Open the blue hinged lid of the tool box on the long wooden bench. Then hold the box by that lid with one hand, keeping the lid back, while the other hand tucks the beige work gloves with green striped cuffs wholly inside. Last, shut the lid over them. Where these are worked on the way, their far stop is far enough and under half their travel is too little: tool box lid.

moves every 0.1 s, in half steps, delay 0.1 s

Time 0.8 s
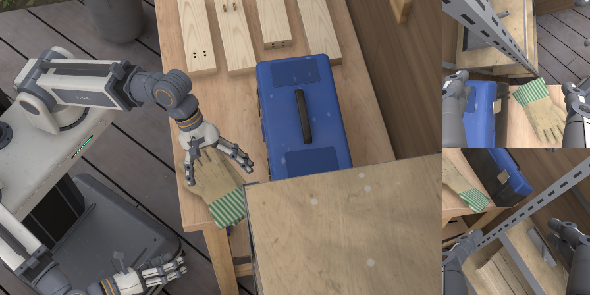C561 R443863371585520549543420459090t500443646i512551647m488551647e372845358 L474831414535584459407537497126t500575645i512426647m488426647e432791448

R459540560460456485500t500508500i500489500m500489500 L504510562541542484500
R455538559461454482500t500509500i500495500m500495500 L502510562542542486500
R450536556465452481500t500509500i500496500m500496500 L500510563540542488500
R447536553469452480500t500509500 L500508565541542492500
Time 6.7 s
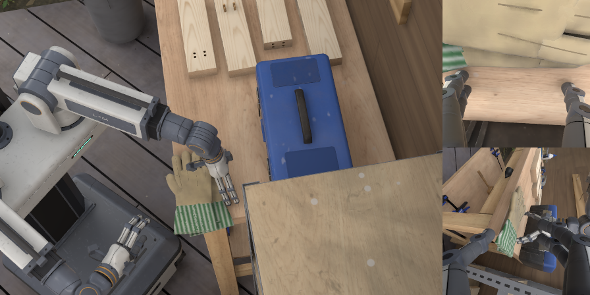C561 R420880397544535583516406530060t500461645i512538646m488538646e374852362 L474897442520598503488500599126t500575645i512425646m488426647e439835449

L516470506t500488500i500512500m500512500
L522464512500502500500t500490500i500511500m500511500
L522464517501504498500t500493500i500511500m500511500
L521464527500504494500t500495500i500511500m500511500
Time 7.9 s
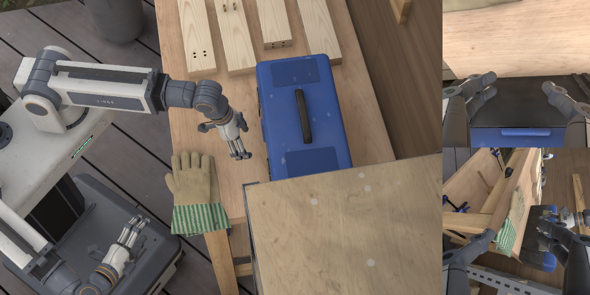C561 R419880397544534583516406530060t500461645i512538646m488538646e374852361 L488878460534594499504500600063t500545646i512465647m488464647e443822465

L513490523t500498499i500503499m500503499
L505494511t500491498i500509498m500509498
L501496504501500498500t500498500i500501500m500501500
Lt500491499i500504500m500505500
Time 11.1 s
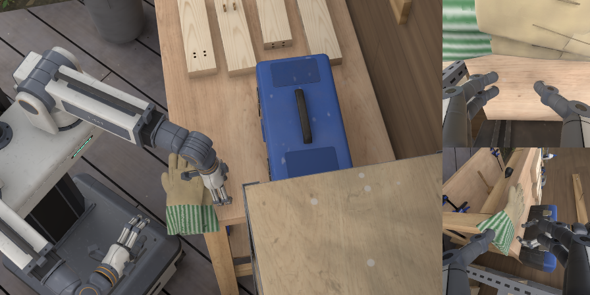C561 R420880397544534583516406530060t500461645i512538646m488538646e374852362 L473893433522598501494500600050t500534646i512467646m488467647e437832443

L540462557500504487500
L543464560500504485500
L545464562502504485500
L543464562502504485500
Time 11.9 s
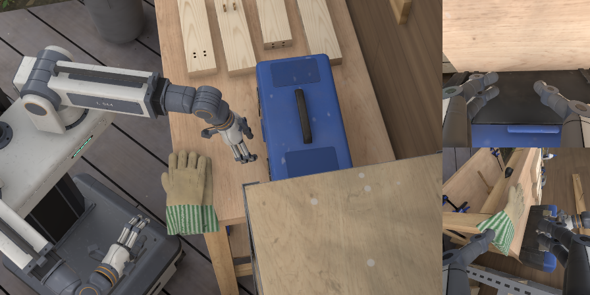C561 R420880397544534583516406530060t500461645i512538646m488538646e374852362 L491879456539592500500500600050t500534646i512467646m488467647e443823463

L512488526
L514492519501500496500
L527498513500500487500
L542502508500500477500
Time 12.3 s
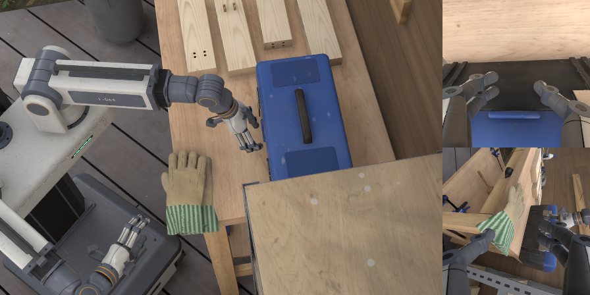C561 R420880397544535583516406530060t500461645i512538646m488538646e374852362 L495876463543590499502500600050t500534646i512467646m488467647e444822467

L550502508500498473500
L555502509500498471500
L557504510501500466500
L553506509500500465500m500502500
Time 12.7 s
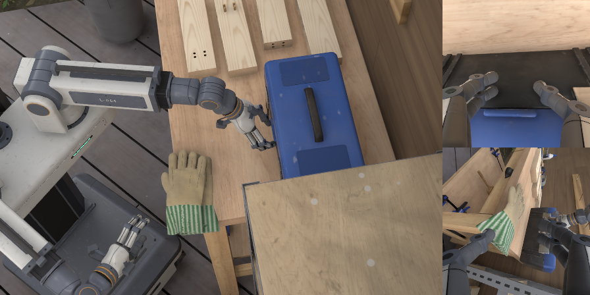C561 R419880397544535583516406530060t500461645i512538646m488538646e374852362 L505876465558581499502500600050t500534646i512467646m488466647e445827468

L542504507499500467500t500501500m500501500
L533502505500500473500m500501500
L528500504499500475500
L531502505499500475500
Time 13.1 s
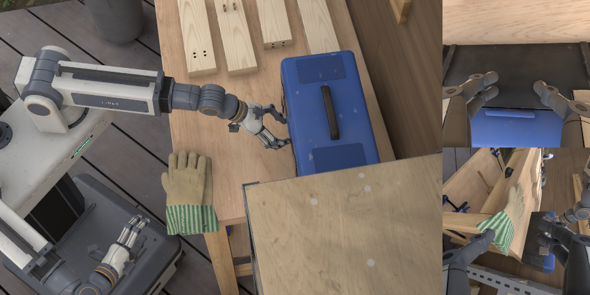C561 R419880397544535583516406530060t500461645i512538646m488538646e374852362 L514877466574567499502500600050t500534645i512467646m488466647e444835470

L540502507500498473500m500501500
L550504508500498473500
L557502508499500482500
L554500507
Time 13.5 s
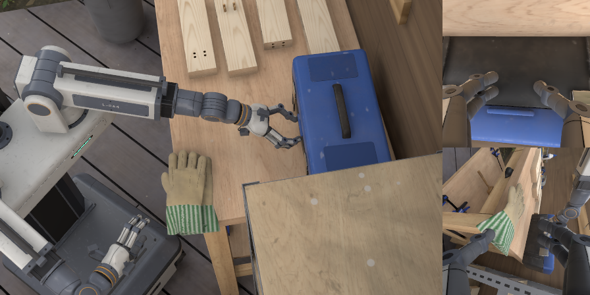C561 R419880397544535583516406530060t500461645i512538646m488538646e374852362 L523878467587550499501500600050t500534645i512467646m488467646e445843470

L535498506
hold
L502498501
L502498499
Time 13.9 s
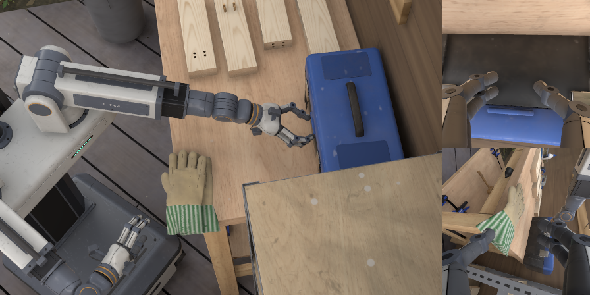C561 R419880397544535583516406530060t500461645i512538646m488538646e374852362 L530878468588547498502500600050t500534645i512467646m488467646e452845471

Lt500501500
hold
hold
hold
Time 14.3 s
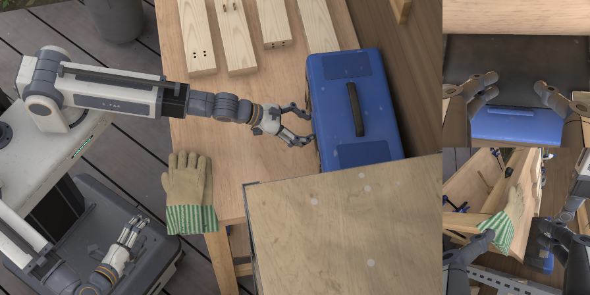C561 R419880397544535583516406530060t500461645i512538646m488538646e374852362 L530878468588547498502500600050t500534645i512467646m488467646e452845471

L501498502
L507498504
L517500508t500499500
L523500506
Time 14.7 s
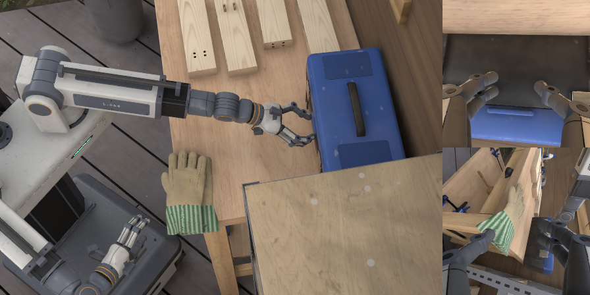C561 R419880397544534583516406530060t500461645i512538646m488538646e374852362 L531878469588547498502501600050t500534645i512467646m488466646e452845471

L524500505t500501501
L522500504t500504501m500503500
Lt500507502
Lt500510503
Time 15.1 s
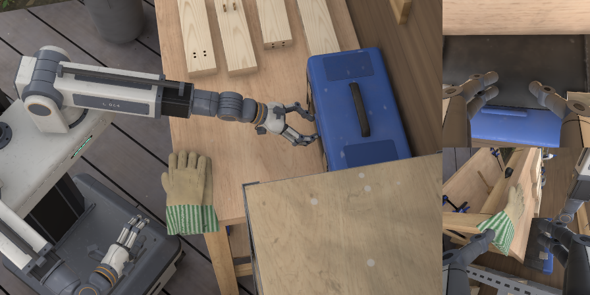C561 R419880397544534583516406530060t500461645i512538646m488538646e374852362 L533878469588547499501501600043t500527643i512467646m488467647e455845472

Lt500512503
Lt500514503m500499500
Lt500516503m500499500
Lt500517503
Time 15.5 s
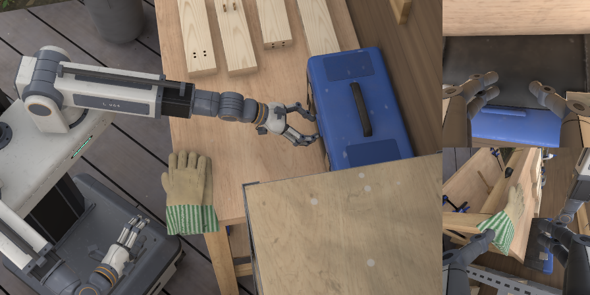C561 R419880397544534583516406530060t500461645i512538646m488538646e374852361 L534878469588547499501501600043t500528644i512467646m488468647e456845471

Lt500516503
Lt500516502
Lt500515502
hold
L514500504t500514502
L521500506
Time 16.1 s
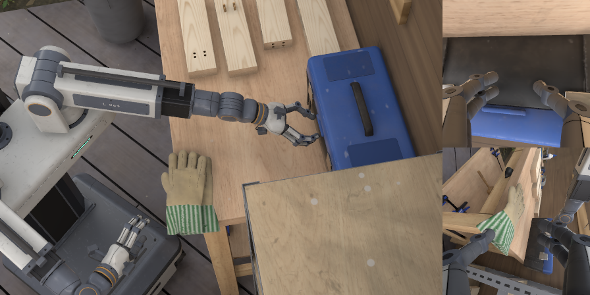C561 R419880397544534583516406530060t500461645i512538646m488538646e374852362 L533878469588547499500501600049t500533645i512467646m488467647e455845471

L523500506495502497500
L521498506488504495500t500515502
L521496506484504496500
L521496506482504497500
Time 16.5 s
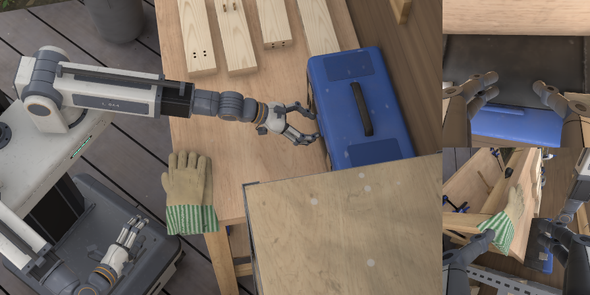C561 R419880397544534583516406530060t500461645i512538646m488538646e374852362 L533878469589546498500505600048t500533645i512467646m488467647e456845472

L520496504482504495500t500516502
L520496504482504495500t500517501
L520496504482506495500
L520496504482506495500
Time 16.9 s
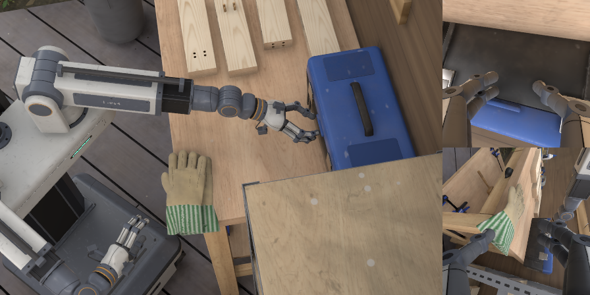C561 R419880397544534583516406530060t500461645i512538646m488538646e374852361 L533877470589544492499519598048t500532645i512467646m488467647e455845475

L521494506482504495500t500516502
L521494506482504495500
L521494506482504495500
L521494506482504495500
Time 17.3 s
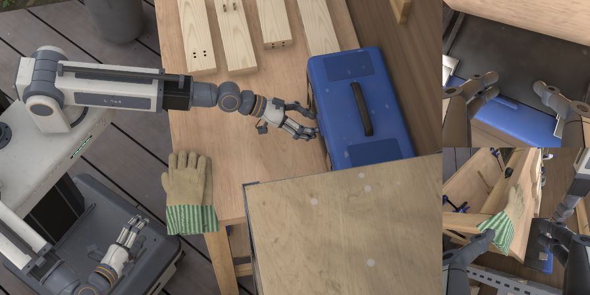C561 R419880397544534583516406530060t500461645i512538646m488538646e374852362 L533876470590541486501532595049t500533644i512467646m488467647e455846479

L521496506486502496500
Lt500512502
Lt500500501i500503500m500503500
Lt500494500i500505499m500505499
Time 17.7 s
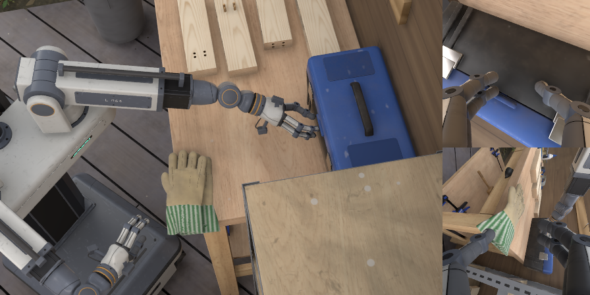C561 R419880397544534583516406530060t500461645i512538646m488538646e374852362 L533876470591538482501540592051t500536645i512467646m488467647e454847481

Lt500491499i500507499m500507499
L522492504495502497500t500493499i500504499m500506499
L520490503491502497500t500496500i500501500m500502500
L519488501490504495500t500499501i500498500m500499500
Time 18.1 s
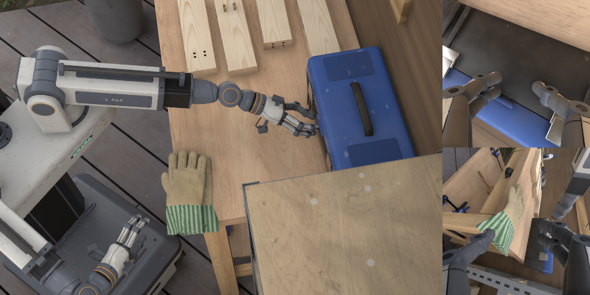C561 R419880397544534583516406530060t500461645i512538646m488538646e374852362 L534876471591538482501540591043t500531644i512472646m488470646e454847481

L519488501488502495500t500500502i500497501
L519486501490502495500t500501502i500497501m500498501
L519488501t500502502i500497501m500498501
hold
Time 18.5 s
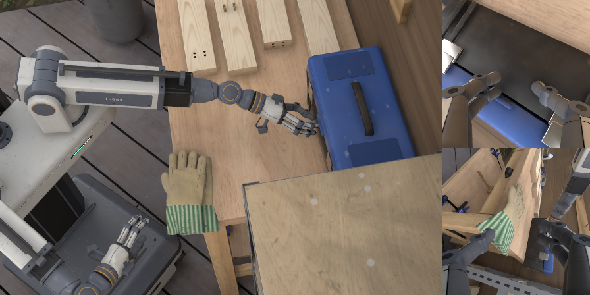C561 R419880397544534583516406530060t500461645i512538646m488538646e374852361 L534876471591536480501546589043t500531644i512471646m488471646e454848483

Lm500497500
Lt500502501
L517488501494504495500i500499500
L515486502490504495500
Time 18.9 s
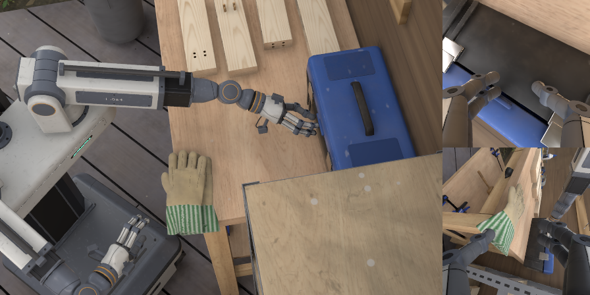C561 R419880397544534583516406530060t500461645i512538646m488538646e374852361 L534876471591536479501548588045t500531644i512469647m488471646e454848483

L513482502490502495500t500503502i500499500m500497501
L511480503492502494500i500499500
hold
Lt500502501
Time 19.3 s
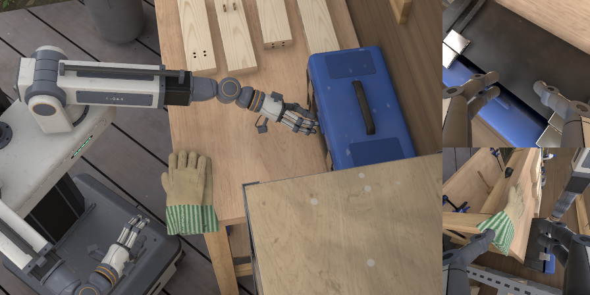C561 R419880397544534583516406530060t500461645i512538646m488538646e374852361 L533874471591533477502554584048t500534645i512468647m488469647e454848484

Lm500497500
Lt500502501
hold
L511490503504498499500m500496500
L509488502506490500500t500502502
L506490500507486502500
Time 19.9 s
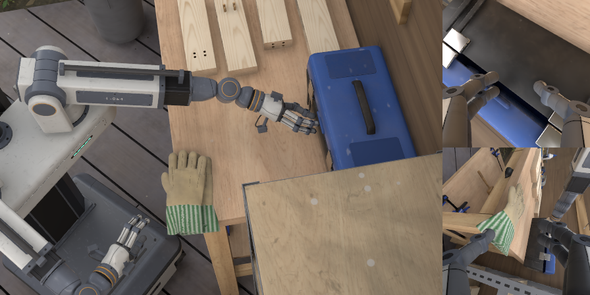C561 R419880397544534583516406530060t500461645i512538646m488538646e374852362 L533873471592534479500554584049t500534645i512467647m488468646e453848483

L506490498505486503500m500497501
L504492499505486503500m500497501
L501492498504488501500t500501500
L499492496502490501500t500500499m500497501
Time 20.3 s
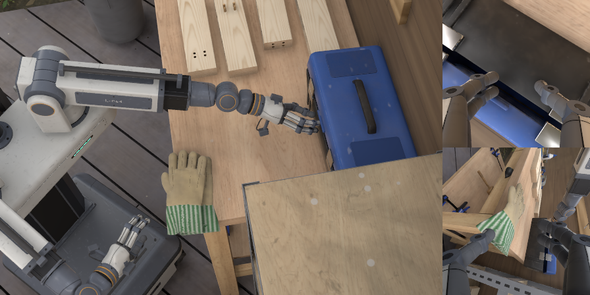C561 R420880397544535583516406530060t500461645i512538646m488538646e374852362 L534872471593536489490550586051t500536647i512467647m488467646e453845478

L497492497503490503500t500499499
L498492499503488503500
L498492499503488503500
L497494497503488503500
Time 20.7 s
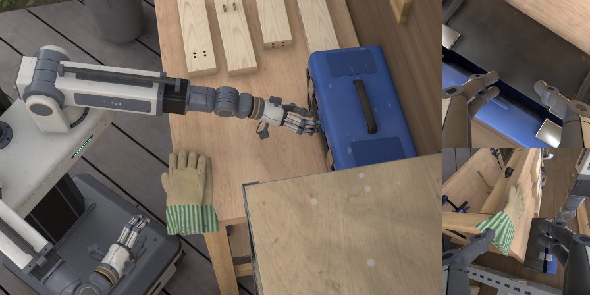C561 R419880397544535583516406530060t500461645i512538646m488538646e374852362 L533872471592538497483548586050t500535646i512467647m488468647e452844474

L497494497506484505500
L492490494509474508500m500496501
L489486493512462511500
L496482495521464508500
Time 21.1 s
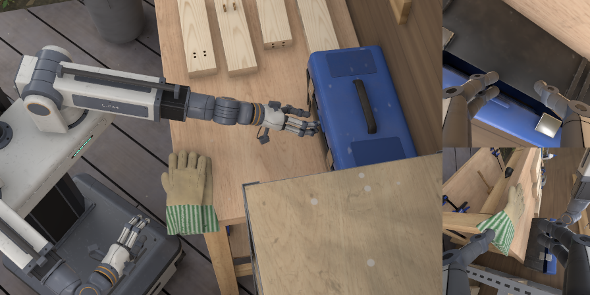C561 R419880397544535583516406530060t500461645i512538646m488538646e374852362 L532871470590542509471544585050t500535646i512467647m488467647e452842467

L503484497530476504500m500496500
L510484499534486502500
L513486500537490504500t500501500i500498500m500491501
L512484505535494504500t500502500i500497500m500488501
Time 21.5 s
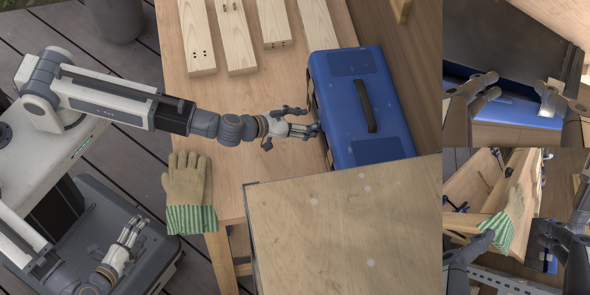C561 R419880397544534583516406530060t500461645i512538646m488538646e374852362 L532869469585540535453523586048t500535646i512467647m488472646e456841455

L509482508531498505500t500501499i500498500m500487501
L507478510531500505500t500504499i500494500m500483500
L509478510531502505500t500501500i500496501m500485501
L509480510531502505500t500505500i500493500m500480500
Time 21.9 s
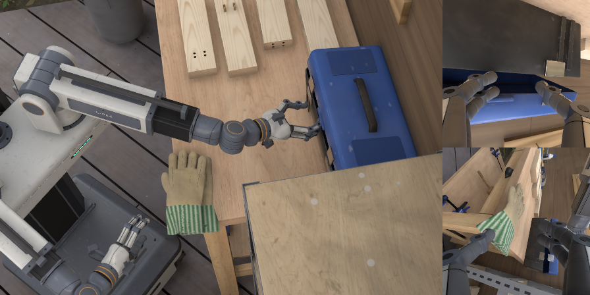C561 R419880397544534583516406530060t500461645i512538646m488538646e374852362 L532866471583534543453503588053t500536645i512465646m488468646e458842451

L509482508531502505500t500502500i500498500m500482500
L506482507529502508500t500506500i500495500m500482499
L504480505529504512500i500497500
L503480503527508513500t500506500i500495500m500490499
